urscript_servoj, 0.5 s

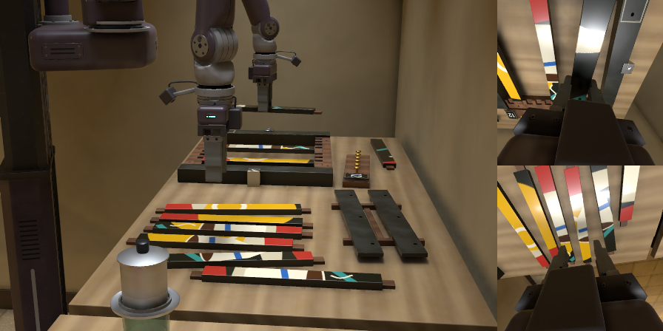R joints 57 39 29 116 -3 -4 -34, 214 -419 146, 0 0 -100, -33 -94 0, 51. L joints 9 51 27 77 1 25 141, 487 252 135, 0 -1 -100, 49 87 -1, 34. Torso joints 888. Base. Camera 8 -1497 456, 23 94 -26, 97 -24 0
servoj([0.9895, 0.6850, 0.5003, 2.0304, -0.0548, -0.0743, -0.5955]) # right
rq_move(118) # right
servoj([0.1516, 0.8874, 0.4759, 1.3472, 0.0161, 0.4312, 2.4664]) # left
rq_move(164) # left
set_torso([0.888])
set_base([0.000, 0.000, 0.0000])

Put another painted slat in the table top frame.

servoj([0.9896, 0.6842, 0.5013, 2.0303, -0.0506, -0.0750, -0.5997]) # right
servoj([0.1988, 0.9146, 0.4544, 1.3066, 0.0070, 0.4586, 2.5948]) # left
rq_move(255) # left
set_base([0.000, 0.000, 0.0001])
